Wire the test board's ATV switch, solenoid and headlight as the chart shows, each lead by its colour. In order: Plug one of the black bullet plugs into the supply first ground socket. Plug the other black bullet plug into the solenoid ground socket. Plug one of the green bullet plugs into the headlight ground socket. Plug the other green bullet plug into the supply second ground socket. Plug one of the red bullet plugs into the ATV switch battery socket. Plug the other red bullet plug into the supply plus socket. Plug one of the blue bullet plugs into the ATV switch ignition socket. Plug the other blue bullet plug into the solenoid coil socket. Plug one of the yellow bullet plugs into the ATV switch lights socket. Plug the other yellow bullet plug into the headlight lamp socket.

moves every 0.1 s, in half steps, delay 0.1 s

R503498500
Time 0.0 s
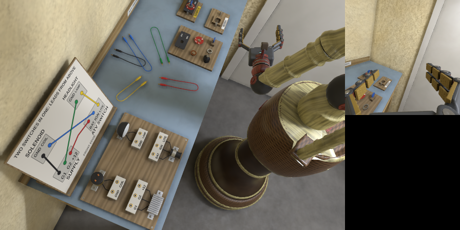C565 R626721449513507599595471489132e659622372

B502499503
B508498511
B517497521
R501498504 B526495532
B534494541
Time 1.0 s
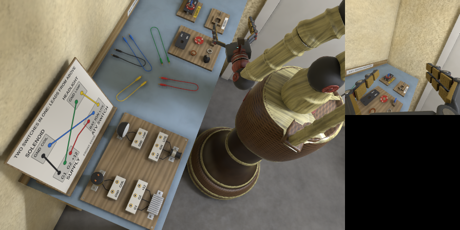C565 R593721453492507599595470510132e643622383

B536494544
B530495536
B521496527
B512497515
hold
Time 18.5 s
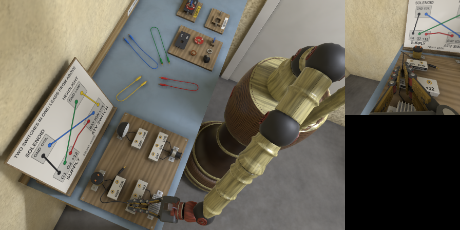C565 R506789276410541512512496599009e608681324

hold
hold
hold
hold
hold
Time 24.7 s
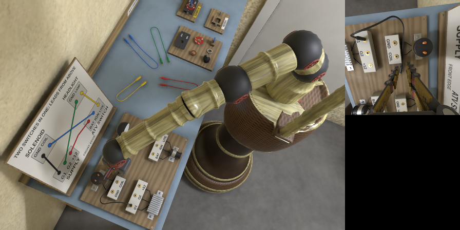C565 R488791310500600500409500542021e573672353

hold
hold
hold
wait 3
R504510502
R506524500
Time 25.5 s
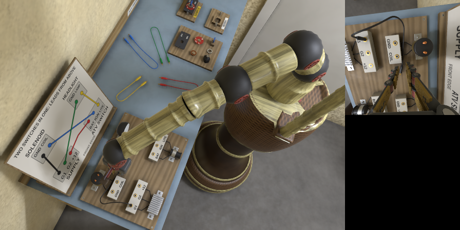C565 R489791310500600500409500542021e573672353

R507534502500498500500
R504528499
R504522502
R504512502
R504504502
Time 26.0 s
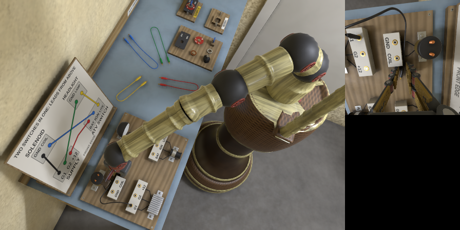C565 R489799310500600500409500542021e572677352

Re504538502
hold
R504502502500500500490
R504502502500500500490e500526500
R504502502500500500490
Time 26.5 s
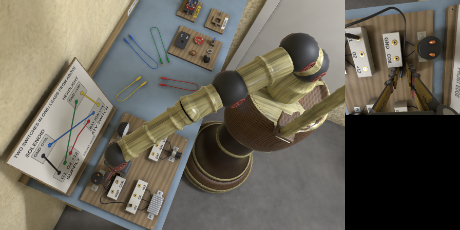C565 R489799310500600500409500542021e572678352

hold
hold
R506502503500500500484
hold
hold
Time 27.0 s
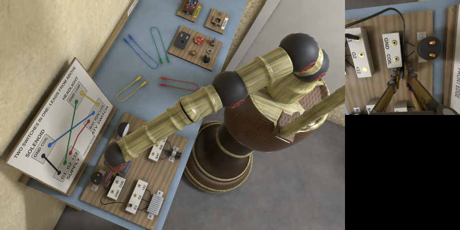C565 R489799310500600500409500542010e573679352

hold
hold
hold
hold
R507500502500500500512
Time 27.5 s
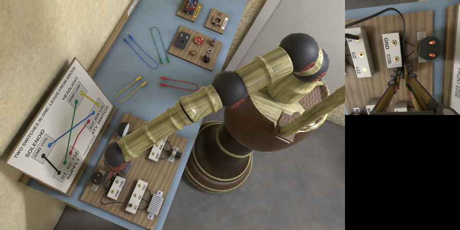C565 R489799310500600500409500542009e573679352

hold
hold
hold
hold
hold
R504502504
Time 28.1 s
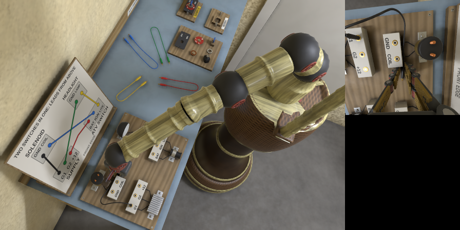C565 R489799310499600500409500542020e573679352

hold
R503500503
R501496501
R501488501
R501476501
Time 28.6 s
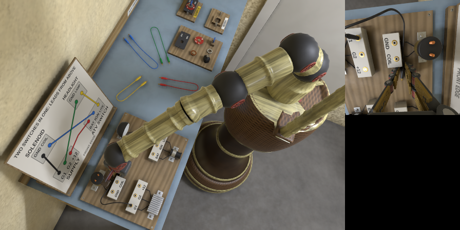C565 R489799310500600500409500542021e573679352

R501464501e499498501
R504456502e499494501
R504464502e496500498
R503476500e494504497
Re490516495
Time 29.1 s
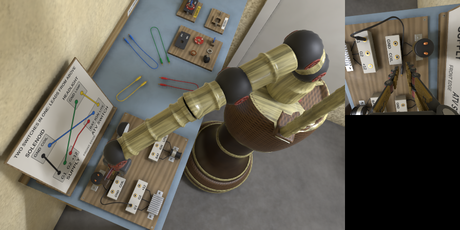C565 R488791310499600500409500542021e574675353

hold
R501496501
hold
hold
hold
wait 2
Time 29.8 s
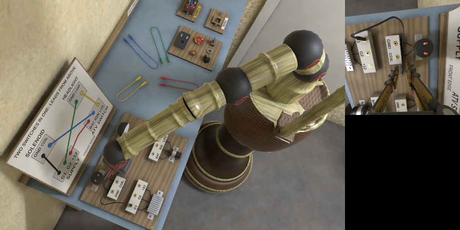C565 R489792310500600500409500542021e574675353

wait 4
R507508502
R510520502
R510530502500498500500
R507526502
R504520502
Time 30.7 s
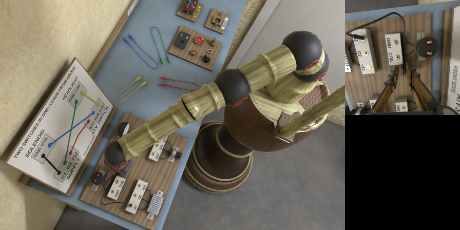C565 R489796310500600500409500541021e574677352

R504514502
hold
hold
hold
R504502502500500500490
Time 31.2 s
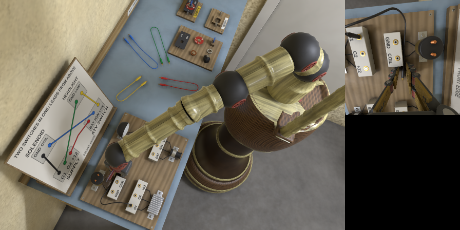C565 R489799310500600500409500541021e573679352

R504502502500500500490
R504502502500500500490
hold
R504502502500500500482
R506500503
hold
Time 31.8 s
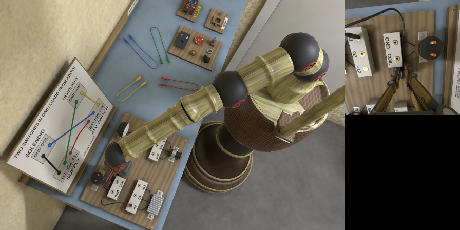C565 R489799310500600500409500541010e573679352

hold
hold
hold
hold
hold
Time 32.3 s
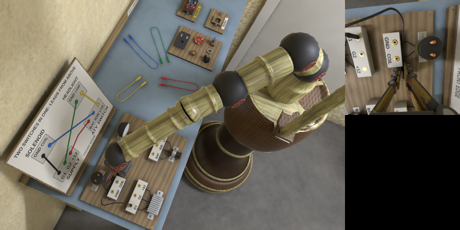C565 R489799310499600500409500541009e573679352

R507480502
R507460499496500501500
R503436489481502512500
R502422476466504523500
R509418462456506529500
R520430441451508529500
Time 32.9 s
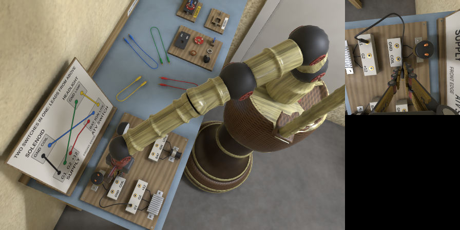C565 R489790308492599489409497542009e579668356

R526446425448510526500
R523462419449512525500
R518472421451512523500
R513482428452512522500e542544510
R490500460459510524500
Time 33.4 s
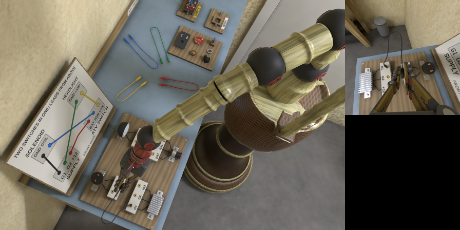C565 R494777288465579449415496553009e597664363

R462522494468510524500
R450536516474506522500e487594515
R454528521481504518500
R465518518490504512500e479542503
R484506512e483524499
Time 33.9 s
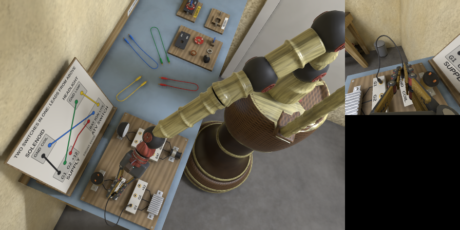C565 R485782287451560436419496558009e598680367

R494500505498502504500e483510496
Re487508495
hold
hold
hold
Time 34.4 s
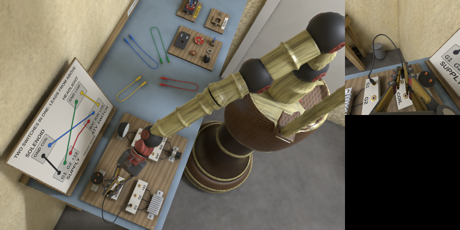C565 R483784288448557436420494559009e596682367

hold
hold
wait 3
R504498502
R504504499
R506512497
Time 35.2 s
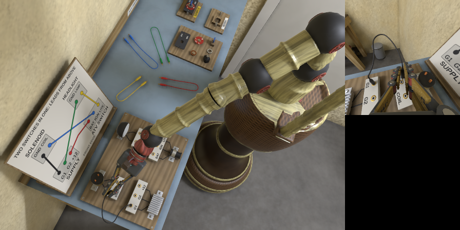C565 R482784288448557436420494559009e596682367

R504512496
R504508496
R506506500
R506508503
R505504506
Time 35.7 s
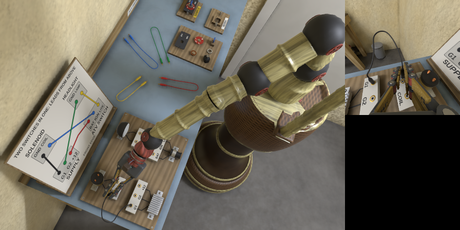C565 R483788287448557436420494559009e596685367

R509502510
R514500515
R518498519
R519500523
R523504525
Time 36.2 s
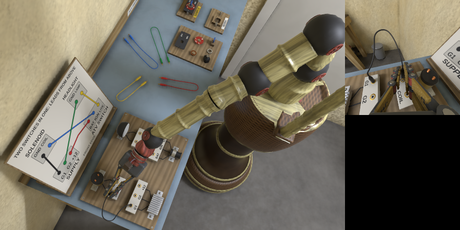C565 R483787289448556436420494560009e597684368

R521508516
R530532515
R504508502
R513530505
R507518502
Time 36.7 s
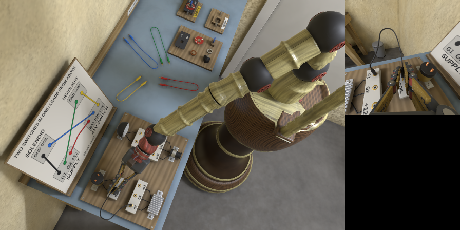C565 R486789292448556436420494559009e597684369

R504516502
R510520505
R528524510
hold
hold
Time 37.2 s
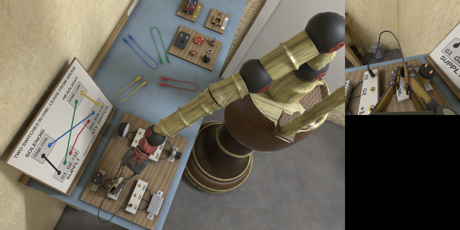C565 R476776288441546434422488561009e598685369

R489494494493502507500
hold
hold
R506502500496500504500e494516497
R551560521511498482500
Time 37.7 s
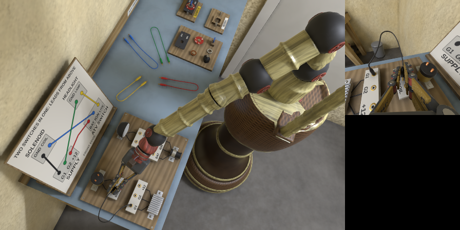C565 R481783290444551435421490560009e598685369

hold
hold
R500496497501500499500
hold
hold
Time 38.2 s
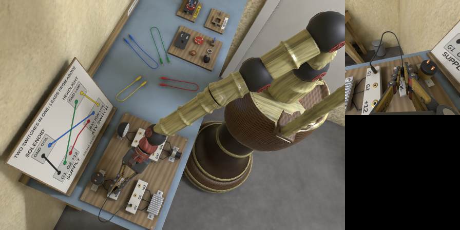C565 R487791293449558437420494559009e597683368

hold
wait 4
R499494499
R499488499
R499478499
R496464496
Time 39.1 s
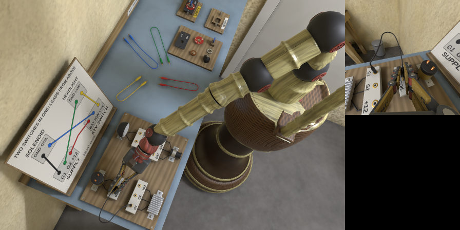C565 R487791293449559437420494559009e597683368

R490452493
R492458494
hold
hold
hold
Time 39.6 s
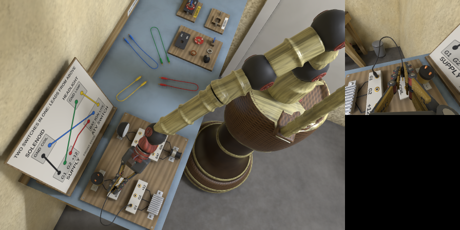C565 R486785292449559437420494559009e597678368

hold
hold
R503492500
hold
hold
hold
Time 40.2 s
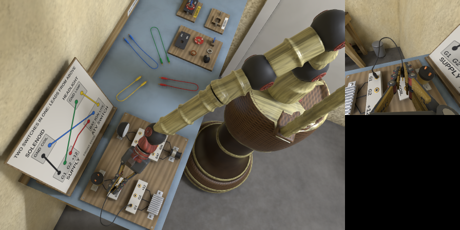C565 R486785291449559437420494559009e597678368

Re475492490
hold
Re476492492
Re479496492
Re479496492
hold
R508490512509500492500
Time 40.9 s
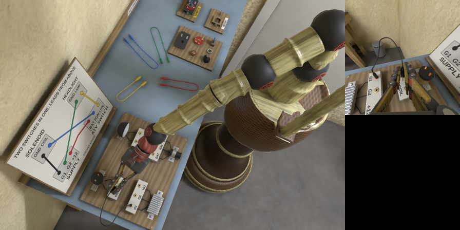C565 R486785291449559437420494559009e597677368

R516486526521500484500
R518480535526500478500
R522484539529500476500
R521486538531498474500
R521486538532498476500
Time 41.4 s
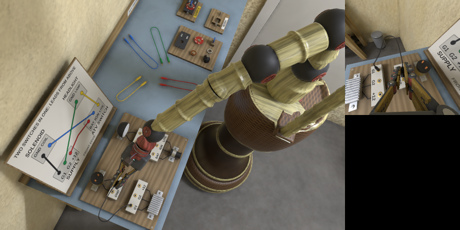C565 R489783297458574447419495558009e589660365

R521488538532500476500
R524498541532500476500
R527508541532500473500e456478470
R526516544534500472500e471512478
R523516546535500473500
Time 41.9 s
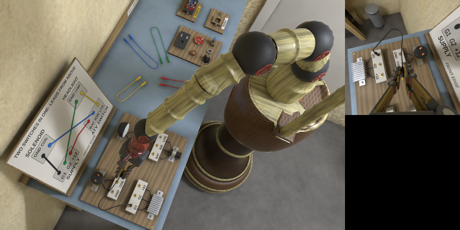C565 R494783306476592469418498557009e576641358

R525528548538500473500
R525546548539500472500
R518552535529500479500
R510546520515500489500
R505534509506500497500
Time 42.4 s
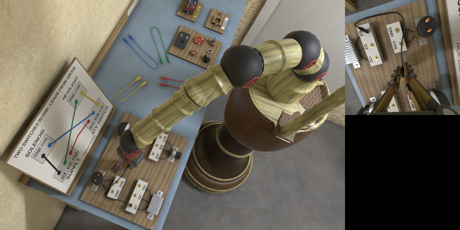C565 R499792317499600497418501557009e569650352

R507526505
R504512502
R504504502500500500512
hold
hold
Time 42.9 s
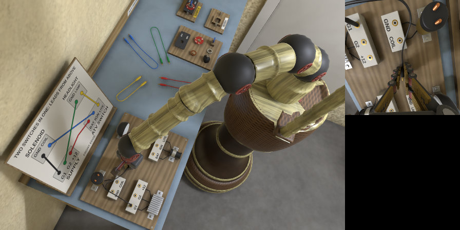C565 R499798318500600500418500557009e568655351

hold
hold
hold
R504496502
hold
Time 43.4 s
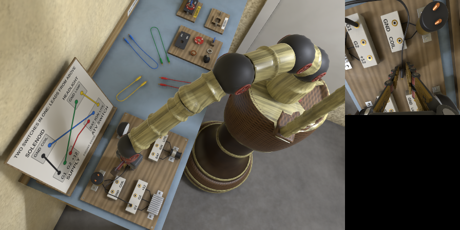C565 R499799318500600500418500557021e567655351

hold
hold
hold
hold
hold
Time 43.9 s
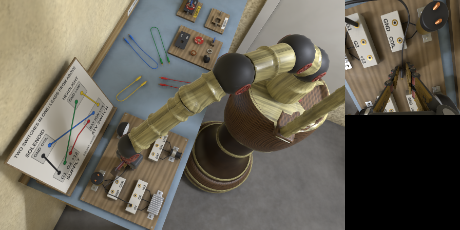C565 R499799318500600500418500557021e568655351

R504498502
hold
hold
hold
R503500500500504500500
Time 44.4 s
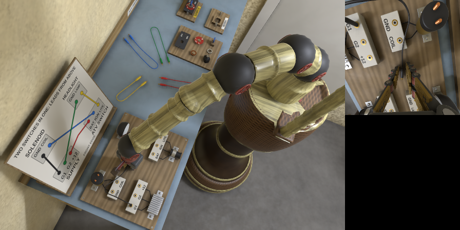C565 R499799318500600500418500557021e568655351

R504502499499508501479
R504502499499508501500
R504502502500504500500
hold
hold
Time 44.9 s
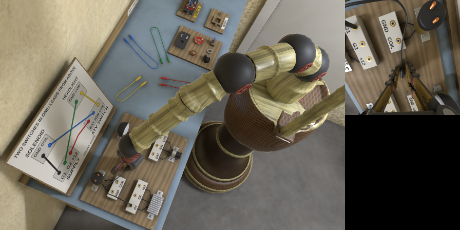C565 R499799318500600500420500560016e568655351

R506500500
hold
hold
hold
hold
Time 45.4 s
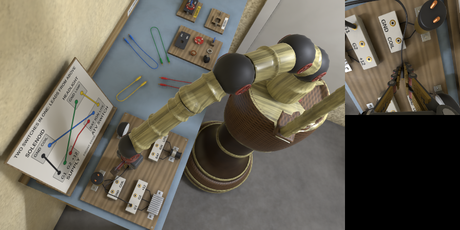C565 R499799318500600500420500560009e568655351

R503478500
R502454496494500503500
R494416479477498513500
R490396463459496524500
R495406445453494529500
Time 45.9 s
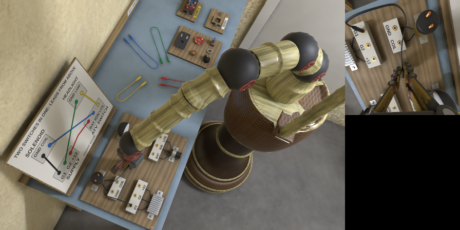C565 R499792316497600494420501560009e570648353

R503434432455494528500
R506458421456494526500
R502470417458492525500
R501482415459492527500
R499488416459494527500
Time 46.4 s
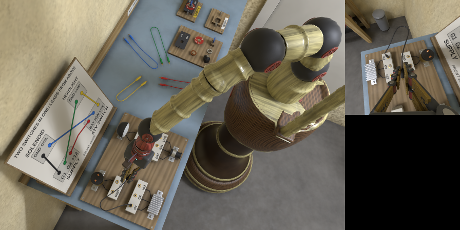C565 R499776298475587458416503554009e581639359

R474508437460496531500
R439532466462498535500
R427542497470500530500
R439534513482502522500
R464516511491502514500
